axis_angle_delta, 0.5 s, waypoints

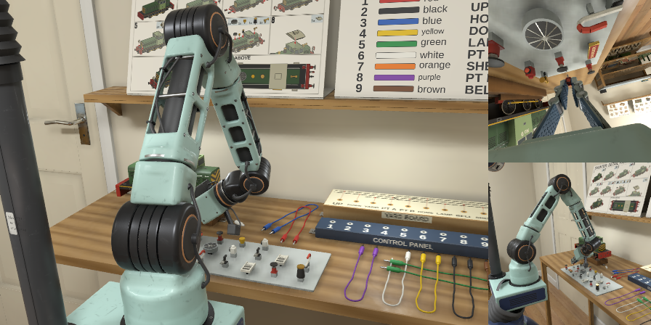R 409 219 857, 0 82 -57, -100 0 1, 11. Base. Camera -542 -390 1376, 88 37 -31, 37 -93 -5

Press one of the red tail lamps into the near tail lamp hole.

position: 4.7 -2.4 4.5; rotation: -0.94 0.30 -0.13 0.4; gripper: 0.0
base: 0.0 0.0 0.0
